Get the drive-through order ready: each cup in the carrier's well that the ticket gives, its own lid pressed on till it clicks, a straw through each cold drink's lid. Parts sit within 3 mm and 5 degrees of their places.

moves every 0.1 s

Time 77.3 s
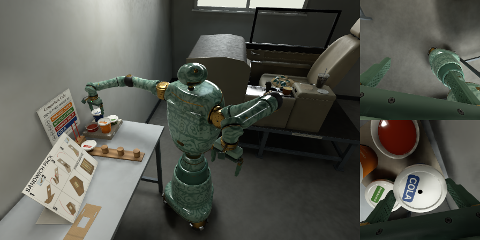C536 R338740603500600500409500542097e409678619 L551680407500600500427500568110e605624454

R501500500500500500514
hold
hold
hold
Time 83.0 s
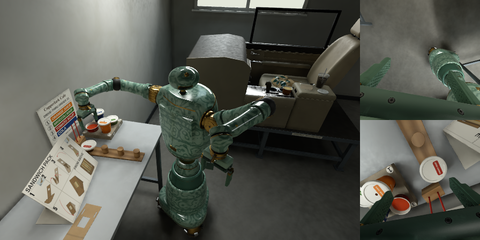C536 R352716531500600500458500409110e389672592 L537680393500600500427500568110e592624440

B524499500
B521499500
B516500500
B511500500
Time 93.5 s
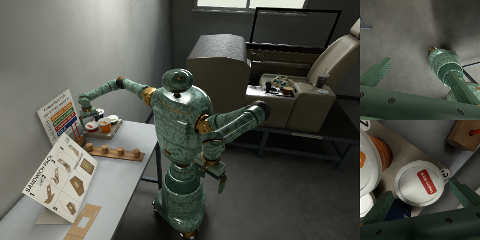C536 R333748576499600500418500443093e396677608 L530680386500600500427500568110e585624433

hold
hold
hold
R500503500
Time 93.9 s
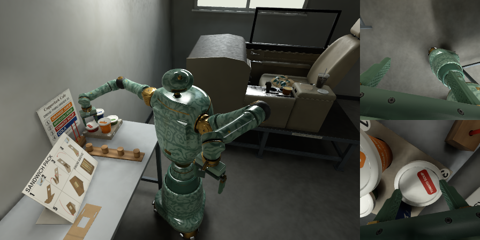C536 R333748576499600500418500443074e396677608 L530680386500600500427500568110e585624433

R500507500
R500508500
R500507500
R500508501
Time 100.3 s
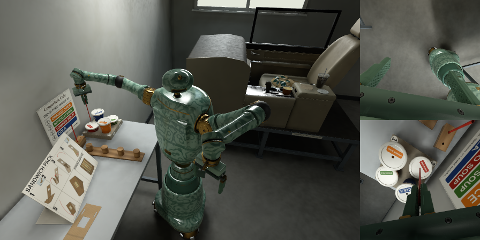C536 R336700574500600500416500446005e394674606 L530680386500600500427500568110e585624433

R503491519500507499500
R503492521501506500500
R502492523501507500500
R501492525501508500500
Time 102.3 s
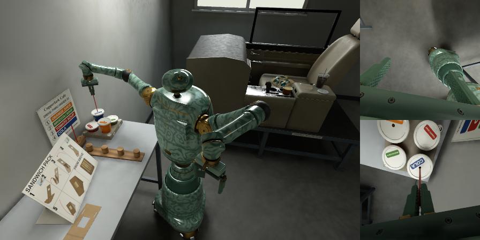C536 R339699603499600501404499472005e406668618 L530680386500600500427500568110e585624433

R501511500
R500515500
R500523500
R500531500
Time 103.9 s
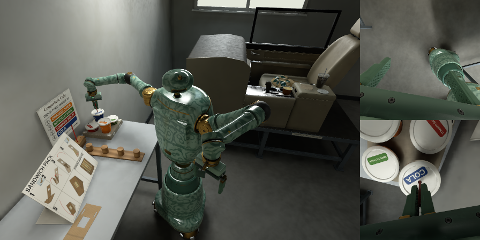C536 R338730603499600501404499472019e409674620 L530680386500600500427500568110e585624433

hold
hold
R501494500
R500484500
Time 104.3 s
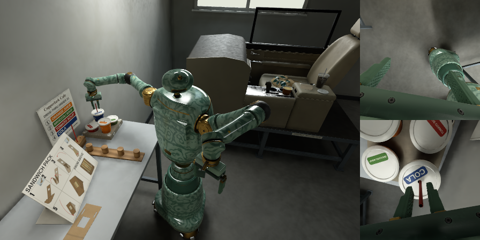C536 R338729603499600501404499472026e409674620 L530680386500600500427500568110e585624433

R500474500
R500468500
R500469495500498500500
R499475485500495500500
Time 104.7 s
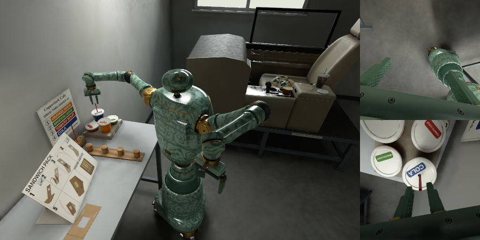C536 R338717603498600501404499471026e409671620 L530680386500600500427500568110e585624433

R498483470500491499500e488502491
R496490453500487499500
R493494441499483499492
R491497436500481499500
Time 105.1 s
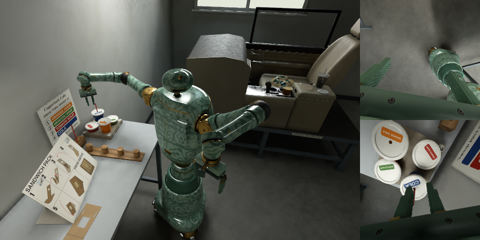C536 R337712588499600500410499457026e402672614 L530680386500600500427500568110e585624433

R486498435500480500500
R482499436499480500500
R479500439499481500500
R476501441500481500500e470504449
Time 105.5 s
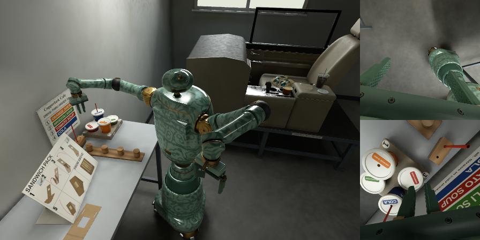C536 R331711561500600500425500434018e388676597 L530680386501600500427500568110e585624433

R476500446500483500500e475495449
R477499454500485501500e481491453
R482499466500488501500e488490463
R487500478500492501500e493490474
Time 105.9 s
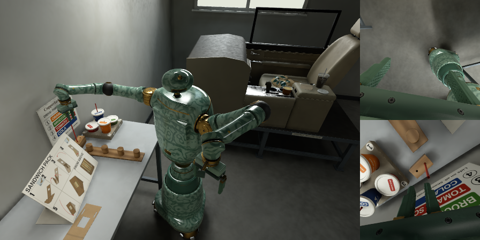C536 R321712540501600500443500418018e379674577 L530680385501600500427500568110e585624433

R492500488499496501500
hold
R499499500
R500499501500500500500
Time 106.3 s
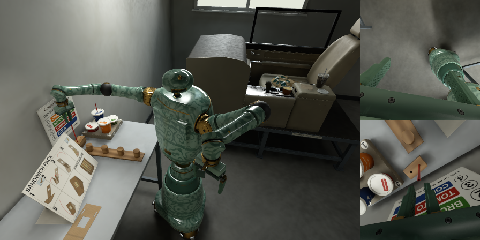C536 R318712535500600499448499415018e378672573 L530680386500600500427500568110e585624433

hold
hold
R503507499
R506515498501500500500e501503506
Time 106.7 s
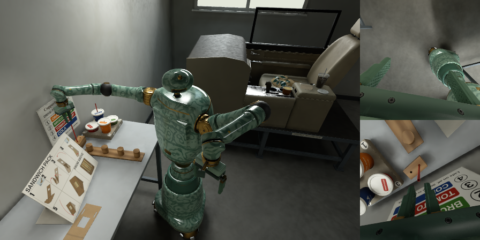C536 R319713535500600500448500415018e378672574 L530680386500600500427500568110e585624433

R505522498
R503525499
R501526500
R501525501
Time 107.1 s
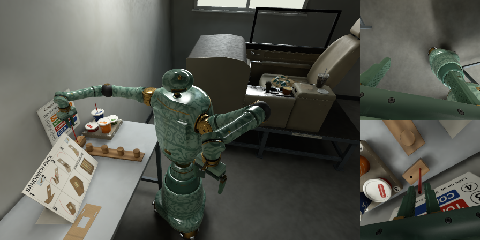C536 R320723534500600501448501415018e379676575 L530680386500600500427500568110e585624433

R501521501
R500515500
R500508500
hold
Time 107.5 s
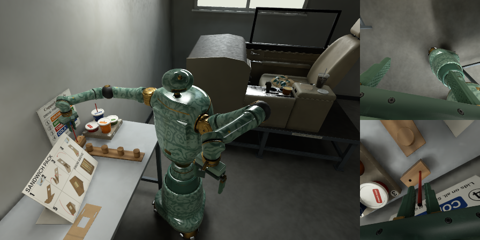C536 R320730534500600501448501415018e379679576 L530680386500600500427500568110e585624433

hold
hold
hold
R500499502
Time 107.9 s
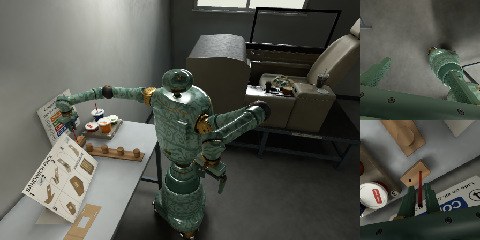C536 R320730534500600501448501415018e379679576 L530680386500600500427500568110e585624433

R501499504
R501499506499500500500
R501499505
R500499504
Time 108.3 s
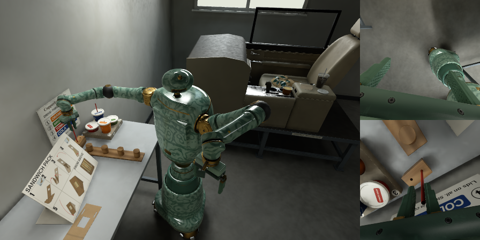C536 R320730536500600500448500415018e379679578 L530680386500600500427500568110e585624433

hold
hold
hold
R500500500500500500489
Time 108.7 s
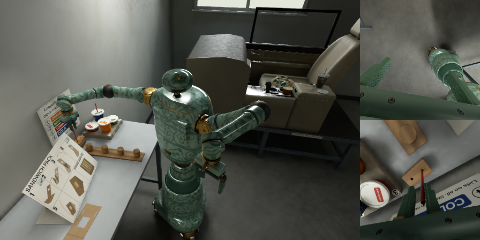C536 R320730536500600500448500415018e379679578 L530680386500600500427500568110e585624433

hold
hold
hold
hold
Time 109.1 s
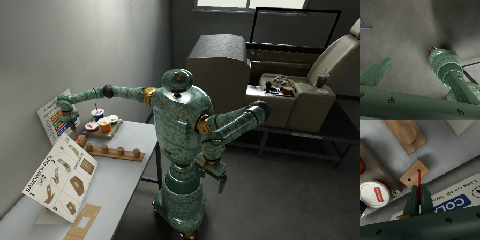C536 R320730536500600500448500415005e379679578 L530680386500600500427500568110e585624433

hold
R500491500
R500480500
R500468501
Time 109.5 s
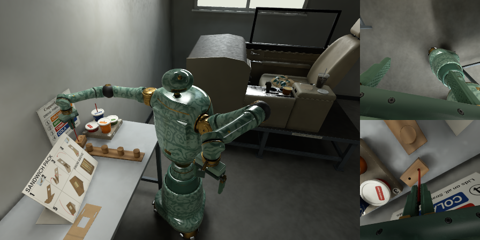C536 R320726536500600500448500415006e379677578 L530680386500600500427500568110e585624433

R501461501
R504462504500501500500
R509468508500503500500
R520477517501506501500
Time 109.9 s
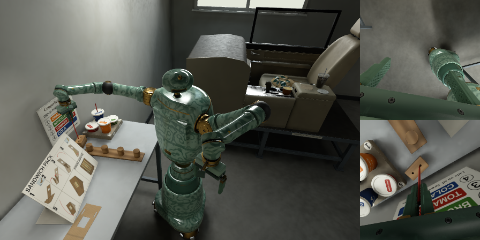C536 R322711538500600499446499416005e380671579 L530680386500600500427500568110e585624433

R530483525501508501500
R537488530500509500500
R538490530500510500500
R535488528501510500500
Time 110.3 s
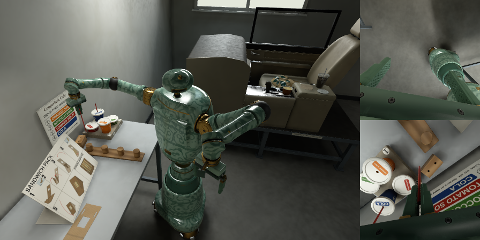C536 R336705549498600500436499423005e387672596 L530680386500600500427500568110e585624433

R531484526501510499500
R526482523500509499500
R523482521500507500500
R523485521501507500500
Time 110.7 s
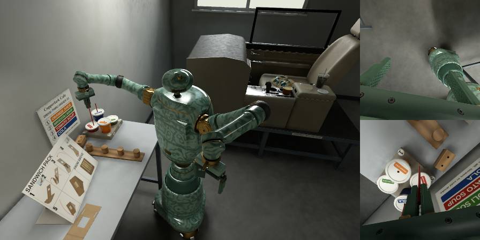C536 R347698559498600501427499432005e394674606 L530680386500600500427500568110e585624433

R524490523501507499500
R524496523501506499500
R523500523501505499500
R519501518500504500500e521497518
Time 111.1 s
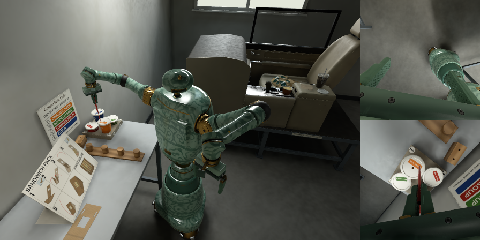C536 R357696568498600502421500438005e401675614 L530680386500600500427500568110e585624433

R514501513
R507501506500501500500
hold
hold
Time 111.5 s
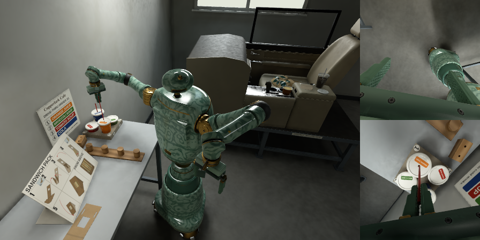C536 R360696572498600502420499440005e406674618 L530680386500600500427500568110e585624433

R500500501
hold
R501503502
R501506503
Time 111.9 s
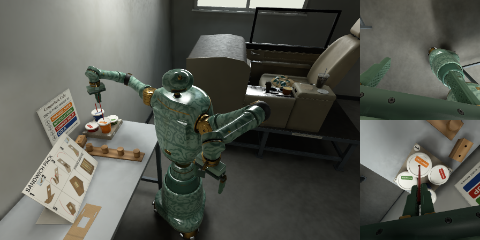C536 R360697572498600502420499440005e406675618 L530680386500600500427500568110e585624433

R500508503499500499500
R500508502
R500509501e504501503
R501511500e505500504
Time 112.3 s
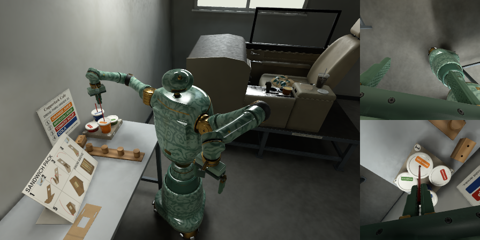C536 R360700573499600501420500440005e407676619 L530680386500600500427500568110e585624433

R501520500e507501505
R500529500e508504506
R500536500
R500539499
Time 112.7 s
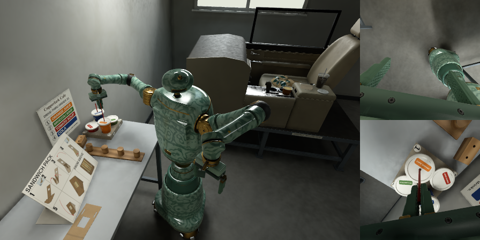C536 R360712573499600501420500440006e410677621 L530680386500600500427500568110e585624433

R501540499
R501536499
R500529500
R500520500
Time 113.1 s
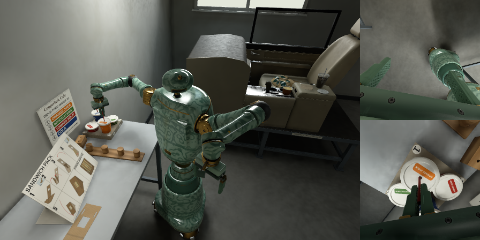C536 R360727572499600502420500440006e412680622 L530680386500600500427500568110e585624433

R500510500
Re502505501
hold
hold
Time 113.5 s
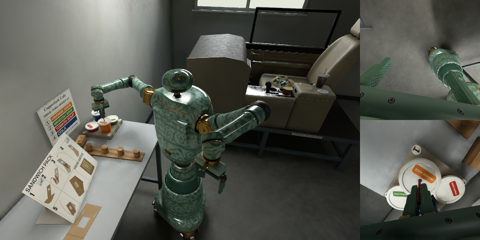C536 R360730572499600501420500440005e412681622 L530680386500600500427500568110e585624433

R500500501500500500521
hold
hold
hold
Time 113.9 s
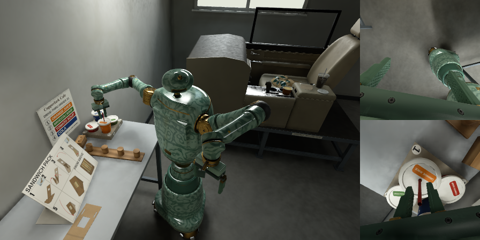C536 R360730573499600501420500440026e413681622 L530680386500600500427500568110e585624433

R500498500
R500492500
R500483500
R501471500
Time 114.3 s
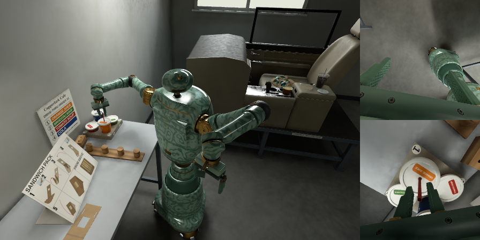C536 R360726573499600501420500440026e412680622 L530680386500600500427500568110e585624433

R501462500e495495497
R500456500
R499455500
R500460500e495481496
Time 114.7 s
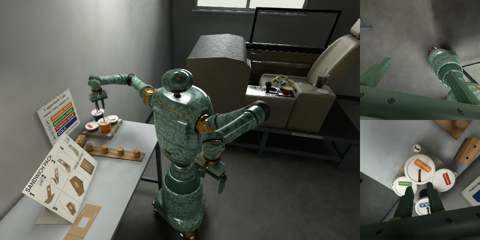C536 R360711573498600501420499440026e410676621 L530680386500600500427500568110e585624433

R501467500499500499540e497481497
R501476500499500499540
R500483500499500499540
R500492500500500499540
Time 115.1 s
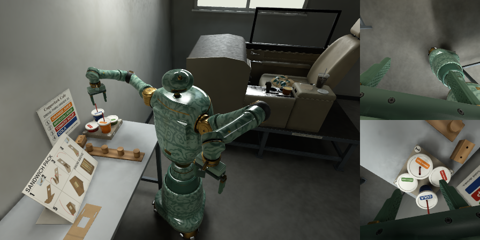C536 R361698572499600499420499440074e409671620 L530680386500600500427500568110e585624433

R500498500500500500537
hold
hold
hold
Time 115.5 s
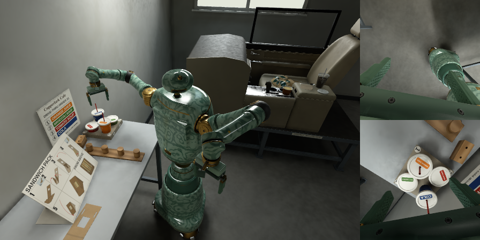C536 R361697572500600499420499440110e409670619 L530680386500600500427500568110e585624433

hold
hold
hold
hold
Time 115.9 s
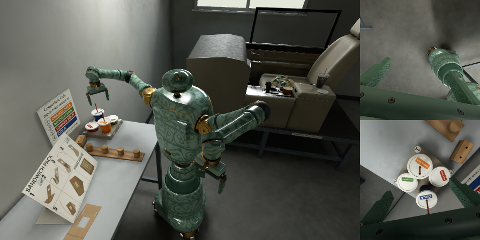C536 R361697572500600499420499440110e409670619 L530680386500600500427500568110e585624433

hold
hold
hold
hold
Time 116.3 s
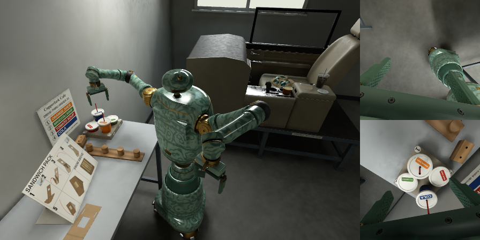C536 R361697572500600499420499440110e409670619 L530680386500600500427500568110e585624433

done
